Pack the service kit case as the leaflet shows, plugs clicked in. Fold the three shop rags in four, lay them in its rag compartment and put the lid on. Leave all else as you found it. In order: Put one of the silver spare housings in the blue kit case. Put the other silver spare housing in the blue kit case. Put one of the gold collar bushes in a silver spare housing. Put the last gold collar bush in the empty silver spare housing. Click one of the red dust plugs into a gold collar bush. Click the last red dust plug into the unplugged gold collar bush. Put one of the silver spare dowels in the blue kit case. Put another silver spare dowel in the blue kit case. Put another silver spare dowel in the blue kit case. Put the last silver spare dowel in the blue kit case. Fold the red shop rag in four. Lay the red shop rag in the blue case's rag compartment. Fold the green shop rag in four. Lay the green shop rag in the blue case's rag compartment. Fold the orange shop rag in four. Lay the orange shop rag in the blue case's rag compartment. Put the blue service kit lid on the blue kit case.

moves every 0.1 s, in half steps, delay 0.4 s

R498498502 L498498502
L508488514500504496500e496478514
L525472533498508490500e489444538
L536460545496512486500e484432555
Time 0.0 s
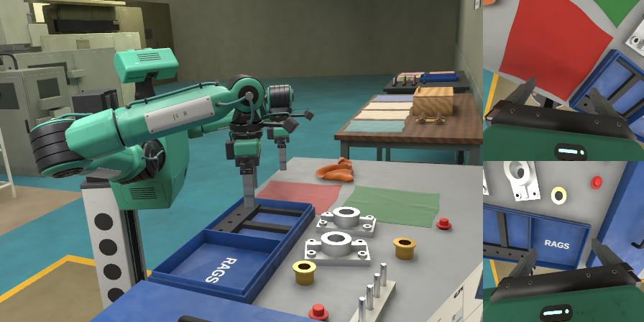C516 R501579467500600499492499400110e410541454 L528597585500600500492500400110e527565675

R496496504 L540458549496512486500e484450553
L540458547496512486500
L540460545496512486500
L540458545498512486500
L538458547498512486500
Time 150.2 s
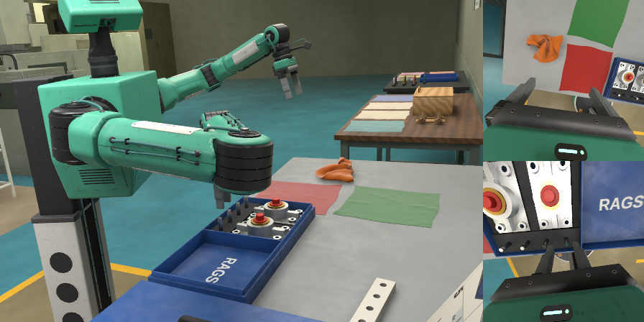C516 R482603523500600500468500405039e498548432 L546549631524597489459500409110e466531691

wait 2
B500503498
B501511493
B503521486
B505533479
B507543472
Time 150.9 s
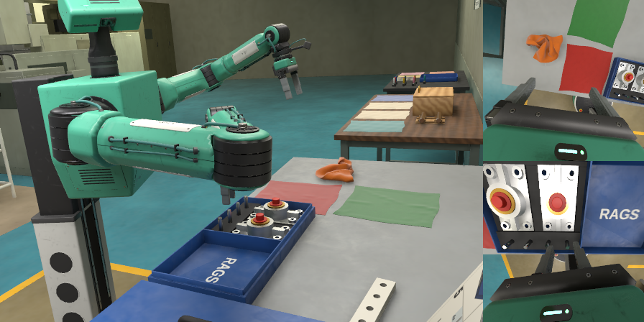C516 R485601523500600500475500403039e497546431 L546549631524596489459500409110e466531691

B509551466
B510557463
B511560461
B511562459
B511563458
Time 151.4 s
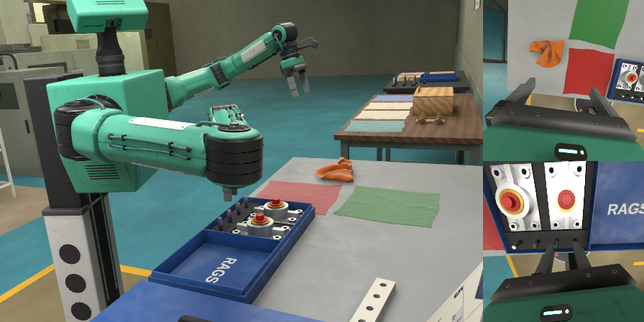C516 R487601530500600500469500405039e493546438 L554548634523597488453500412110e479531700

B511561459
B510557462
B508550468
B507543472
B505532478
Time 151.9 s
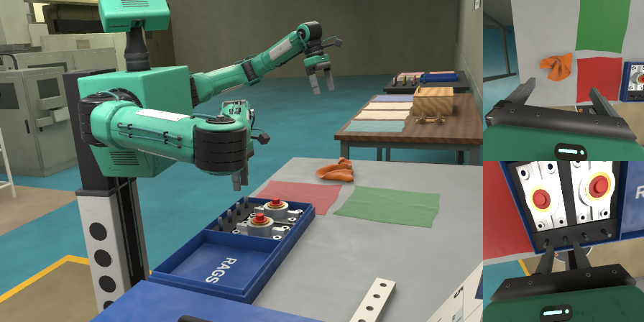C516 R494601550500600500455500411039e486546457 L577549642521597484440500420110e512531718

B503523485
B502511493
hold
hold
hold
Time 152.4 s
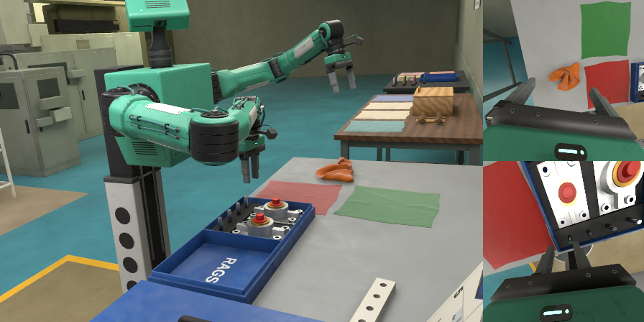C516 R502601563500600500444500417039e482546472 L595549645519596482431500428110e539531728

hold
hold
hold
hold
hold
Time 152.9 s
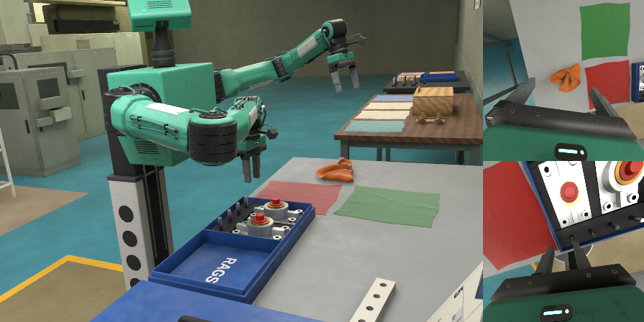C516 R502601564500600500443500418039e482546474 L596548644519597482430500429110e542531729

hold
R504500500500488500500 L486512494500486502496
R510500502500476500504 L476524489500474504493
R510500502500472500500 L472528487500470504500
R510500502500472500500 L472528487498470504496
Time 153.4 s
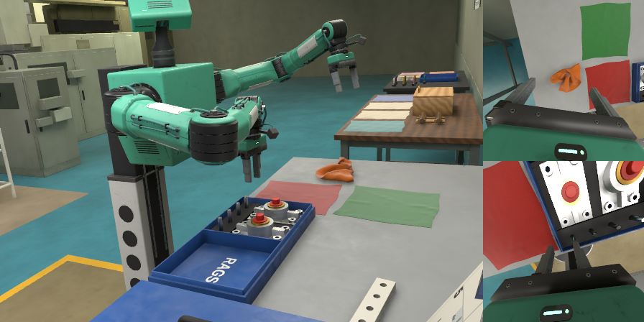C516 R502601565500600500443500418039e482546474 L596549645519597482430500429110e542531729

R510500502500472500500 L472528487498470504500
R510500502500472500500 L472530487500468506496
R510500502502472500500 L471530485500470506500
R510500502502472500500 L471528485498470504496
R510500502500472498500 L470528487498470504500
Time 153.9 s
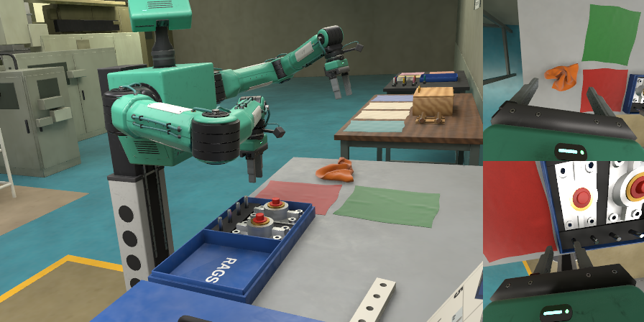C516 R505601565500600500461500408043e484546475 L591555642519597485447497415099e542533730

R510500504500472498500 L470528487500470504497
R510500504500472500500 L472528487500470504500
R512500502500472500504 L471528485498470506496
R512500500500472500500 L471528485498470506500
R510500502500472500500e504494504 L469528485500470504496e508500490
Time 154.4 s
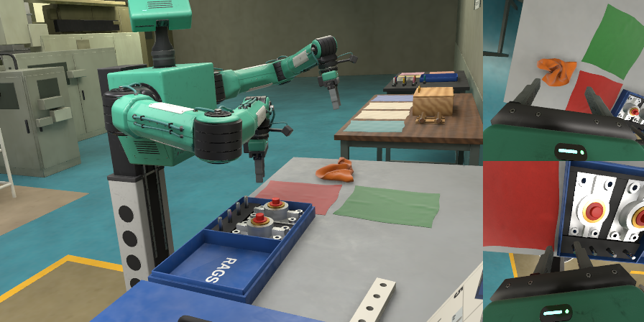C516 R509602566500600500487500401043e485546476 L584564639518598490475495403091e542535729

R510500502500472500500e506492506 L470528487500470504500
R510500502500472500500 L472528487498468504497
R510502502502472500500 L472530487498468506500
R510500502502472500500 L471530485498470506496
R510500502500472498500 L469530485500470504500
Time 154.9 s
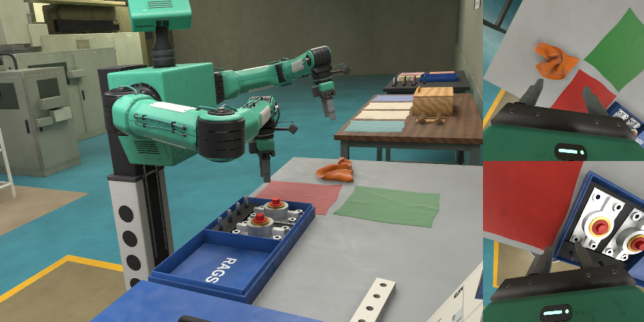C516 R512602566500600500512500401047e486545478 L578572636516599494501493400080e544536727

R510500502500472498500 L470528487500470504496
R510500502500474500500 L470526487498470504500
R510500502500474500500 L469528485498470504496
R510500502500472500500 L471530485500470506500
R510500502500472500505 L471530485500470506497
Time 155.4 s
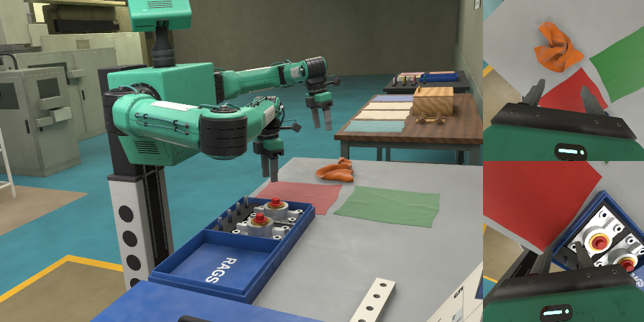C516 R516603567500600500541500409047e488545479 L570581632512599498534493406073e547538724

R510500502500472500500 L471528485498470504500
R510500502500472500497 L469528485498470504496e510508486
R510500502502472500500 L470528487500470504500e511506484
R510500502502472498500e504496506 L472528487500470504496
R510500502500472498500e506492508 L471528485498470506500
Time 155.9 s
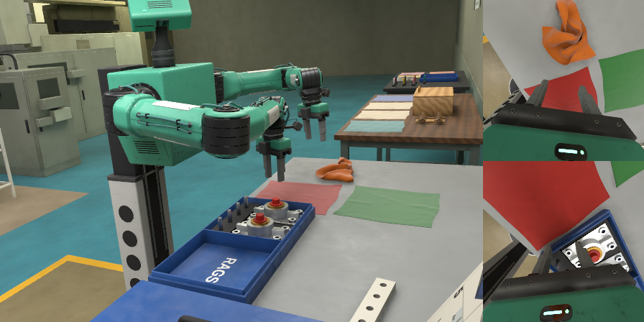C516 R520603568500600500563500423052e489545480 L562590628508600500560495420062e549541721

R512498502500472500500e506496508 L469528485498468504497
R510502502500472500500e504502504 L469530485498470504500
R510500502500474500500e504496502 L471526485498472504500
R504498502500484500505e504496504 L482514491500482502500
hold
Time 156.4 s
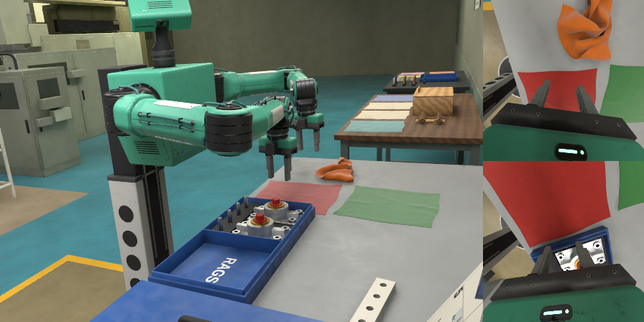C516 R524603569500600500582500443049e491544482 L555598624503600500581498441054e552543717

R498498498500500498497
hold
hold
hold
hold
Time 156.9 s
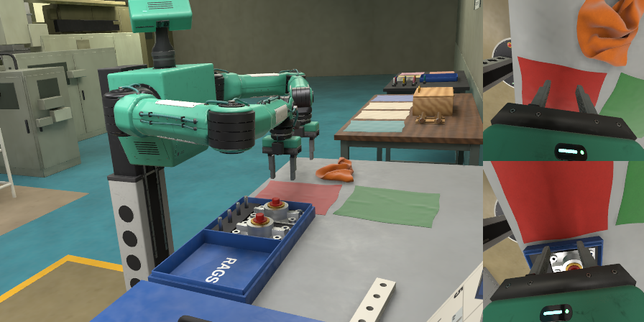C516 R526604569500600500591500458054e492543483 L550604621500600500591500458051e553546714

hold
L498498498
hold
L496498498
L496498498
hold
R496502500 L498502498
R496522500 L496522496
R498544500 L496544496
R498554500 L496552496
R498554500 L496552494
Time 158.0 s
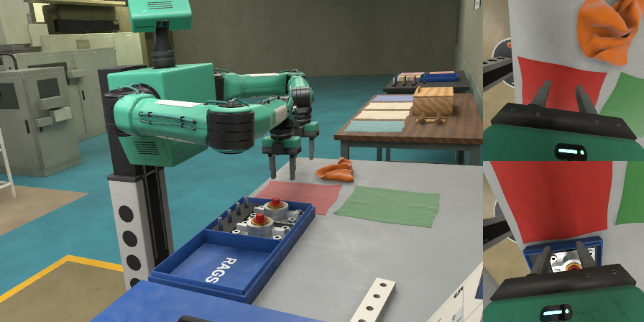C516 R526604569500600500591500458051e492543483 L550604621500600500591500458051e553546714

R498554500 L496552494
R498550500 L496550494
R496540500 L496540496
R496528500 L498528498
R498518500 L498518500
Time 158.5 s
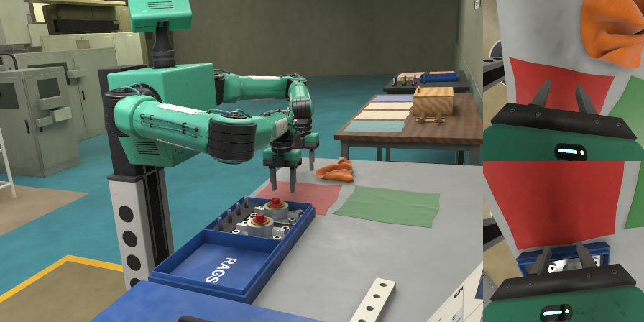C516 R526615569500600500591500458051e492550484 L549615620500600500591500458051e554552713

R498514500 L498512500
R498512498 L498510498
R498510498 L496510498
L496506500
R498500500
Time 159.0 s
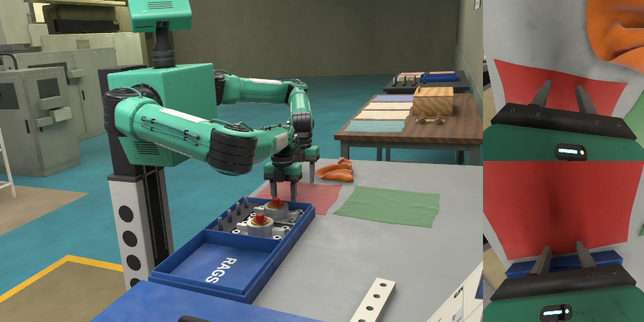C516 R526625570500600500591500458051e491556485 L549626620500600500591500458051e554556711

hold
hold
R496502500 L498500498
R496504500 L498504498
hold
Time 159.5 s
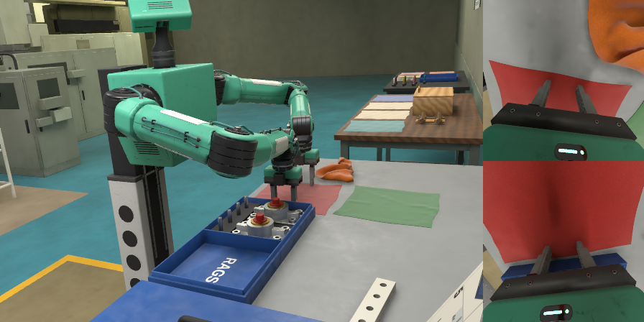C516 R526628570500600500591500458051e491558485 L549628620500600500591500458051e553557711

hold
R498500498500500500493 L498502498500500502493
hold
L498502500500500500500
hold
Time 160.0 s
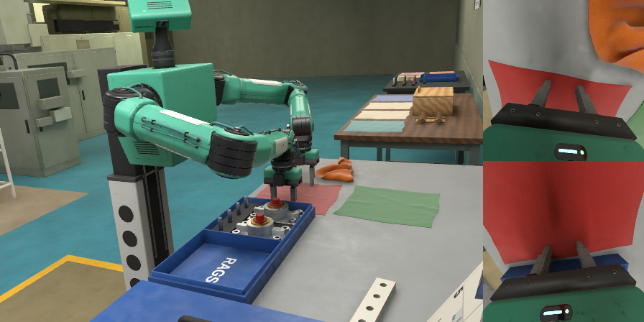C516 R526628570501600500591500458051e491558485 L549628620501600500591499458051e553558711

R498500500500500500494 L496502500500500500494
hold
hold
hold
R498500500500500500495 L498502500500500502495
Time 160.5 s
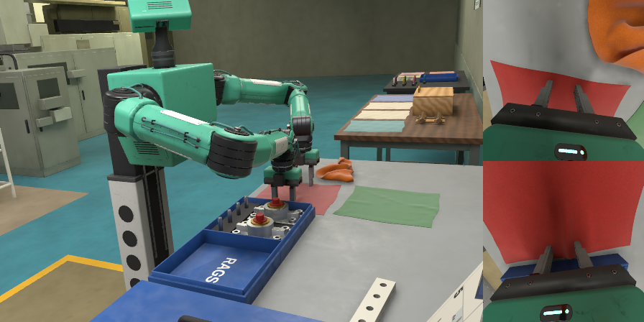C516 R526628570500600500591500458038e491558485 L549628619500600500591499458038e553558711

hold
hold
hold
R498500498500500500494 L498502500502500500494
hold
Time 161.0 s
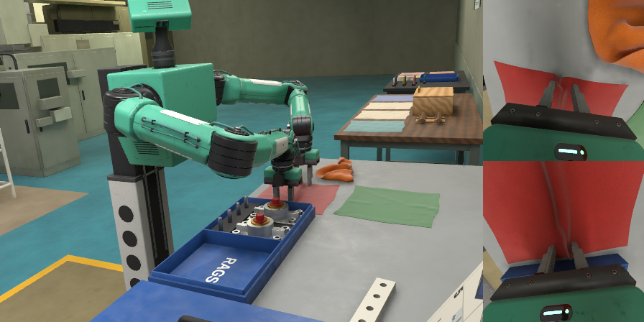C516 R526628570500600500591500458033e491558485 L549628619500600500591500458033e553558711

L496502500500500500500
hold
R498500500500500500494 L498502500500500500494
hold
hold
hold
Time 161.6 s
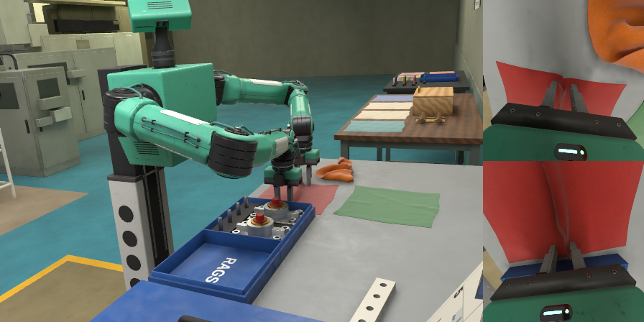C516 R526628570500600500591500458027e491558485 L549628619500600500591500458027e553558711

R498500500502500500495 L498502500500500500494
hold
hold
hold
R498500498500500500493 L496502500500500500494
hold
